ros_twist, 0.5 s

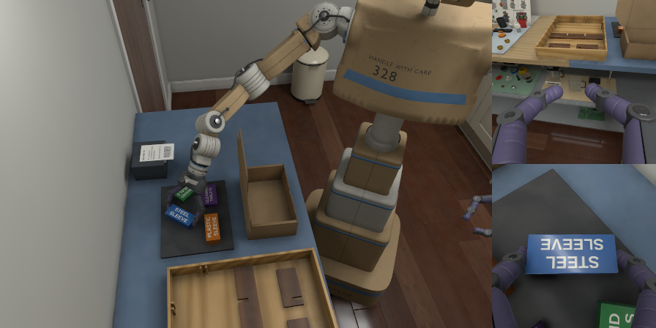R 600 -533 29, 63 -14 -77, -18 -98 3, 89, tips 0 -55 146, 0 50 147. L 455 244 226, 59 -71 -38, -77 -64 0, 24, tips 0 20 146, 0 -20 146. Base. Camera 1154 -81 1041, -61 -25 -75, -38 92 0

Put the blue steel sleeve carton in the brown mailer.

right_twist: {linear: {x: -0.069, y: -0.007, z: 0.053}, angular: {x: 0.04, y: 0.02, z: 0.13}}
right_gripper: {position: 0.074}
right_thumb: {thumb_x: 0.000, thumb_y: 0.000, thumb_z: 0.000}
right_index: {index_x: 0.000, index_y: 0.000, index_z: 0.000}
left_twist: {linear: {x: 0.001, y: 0.000, z: 0.000}, angular: {x: 0.00, y: 0.00, z: 0.00}}
left_gripper: {position: 0.024}
left_thumb: {thumb_x: 0.000, thumb_y: 0.000, thumb_z: 0.000}
left_index: {index_x: 0.000, index_y: 0.000, index_z: 0.000}
cmd_vel: {linear: {x: 0.000, y: 0.000}, angular: {z: 0.000}}
